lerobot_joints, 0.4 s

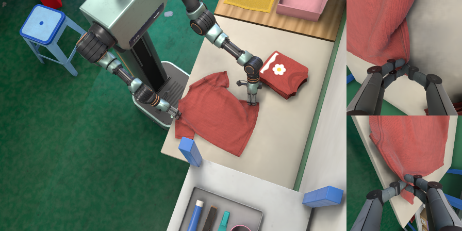R joints -38 -8 114 12 -36 -22, 352 -173 40, 66 14 -74, 74 9 67, 0, tips 0 -4 142, 12 7 144, -12 7 145. L joints 27 -3 52 20 -61 -76, 619 125 20, 31 -35 -89, -27 86 -43, 0, tips 0 4 142, 12 -7 145, -12 -4 144. Torso joints 820. Base. Camera 873 -413 1695, -31 13 -94, 76 63 -16
{"right_j1.pos": -37.8, "right_j2.pos": -8.0, "right_j3.pos": 113.7, "right_j4.pos": 11.5, "right_j5.pos": -35.7, "right_j6.pos": -22.4, "right_grip.pos": 0, "right_thumb_x.pos": 0.0, "right_thumb_y.pos": -4.0, "right_thumb_z.pos": 141.9, "right_index_x.pos": 11.5, "right_index_y.pos": 7.5, "right_index_z.pos": 144.4, "right_middle_x.pos": -11.5, "right_middle_y.pos": 7.4, "right_middle_z.pos": 144.5, "left_j1.pos": 26.9, "left_j2.pos": -3.3, "left_j3.pos": 52.2, "left_j4.pos": 19.6, "left_j5.pos": -61.2, "left_j6.pos": -76.2, "left_grip.pos": 0, "left_thumb_x.pos": 0.0, "left_thumb_y.pos": 3.7, "left_thumb_z.pos": 141.7, "left_index_x.pos": 11.5, "left_index_y.pos": -6.9, "left_index_z.pos": 145.3, "left_middle_x.pos": -11.5, "left_middle_y.pos": -4.3, "left_middle_z.pos": 144.3, "t1.pos": 819.7, "forward.pos": 0.0, "left.pos": 0.0, "turn_left.pos": 0.0}

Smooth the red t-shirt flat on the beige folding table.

{"right_j1.pos": -37.8, "right_j2.pos": -8.0, "right_j3.pos": 113.7, "right_j4.pos": 11.5, "right_j5.pos": -35.7, "right_j6.pos": -22.4, "right_grip.pos": 0, "right_thumb_x.pos": 0.0, "right_thumb_y.pos": 11.9, "right_thumb_z.pos": 132.6, "right_index_x.pos": 11.5, "right_index_y.pos": -6.0, "right_index_z.pos": 138.0, "right_middle_x.pos": -11.5, "right_middle_y.pos": -7.3, "right_middle_z.pos": 137.6, "left_j1.pos": 28.2, "left_j2.pos": -2.8, "left_j3.pos": 52.7, "left_j4.pos": 20.1, "left_j5.pos": -62.2, "left_j6.pos": -79.8, "left_grip.pos": 0, "left_thumb_x.pos": 0.0, "left_thumb_y.pos": -12.3, "left_thumb_z.pos": 132.5, "left_index_x.pos": 11.5, "left_index_y.pos": 10.0, "left_index_z.pos": 137.1, "left_middle_x.pos": -11.5, "left_middle_y.pos": 9.7, "left_middle_z.pos": 137.3, "t1.pos": 819.7, "forward.pos": 0.0, "left.pos": 0.0, "turn_left.pos": 0.0}
